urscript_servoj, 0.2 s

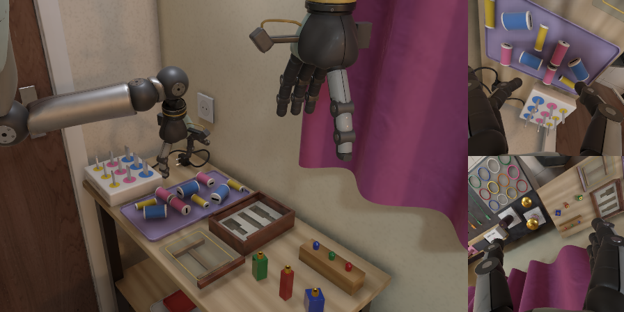R joints 120 22 -118 101 -69 24 76, 529 -110 452, 0 0 -100, 0 100 0, 126, tips 0 -75 145, 23 74 147, 0 74 147, -23 74 147. L joints -12 9 9 112 8 -99 28, 395 385 151, 3 17 -98, -73 -67 -14, 81, tips 0 54 145, 23 -101 130, 0 -44 147, -23 -101 130. Torso joints 925. Base. Camera 283 -573 673, 24 85 -47, 96 -27 0
servoj([2.1012, 0.3844, -2.0640, 1.7596, -1.2063, 0.4267, 1.3322]) # right
rq_move(0) # right
set_thumb([0.000, -0.075, 0.145]) # right
set_index([0.023, 0.074, 0.147]) # right
set_middle([0.000, 0.074, 0.147]) # right
set_ring([-0.023, 0.074, 0.147]) # right
servoj([-0.2018, 0.1649, 0.1561, 1.9485, 0.1428, -1.7215, 0.4934]) # left
rq_move(92) # left
set_thumb([0.000, 0.054, 0.145]) # left
set_index([0.023, -0.101, 0.130]) # left
set_middle([0.000, -0.044, 0.147]) # left
set_ring([-0.023, -0.101, 0.130]) # left
set_torso([0.925])
set_base([0.000, 0.000, 0.0000])

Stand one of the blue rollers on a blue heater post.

servoj([-0.1045, 0.1766, 0.1660, 1.8085, 0.2398, -1.7687, 0.6557]) # left
rq_move(113) # left
set_thumb([0.000, 0.046, 0.145]) # left
set_index([0.023, -0.102, 0.130]) # left
set_middle([0.000, -0.040, 0.147]) # left
set_ring([-0.023, -0.102, 0.130]) # left
set_base([0.000, 0.000, -0.0006])
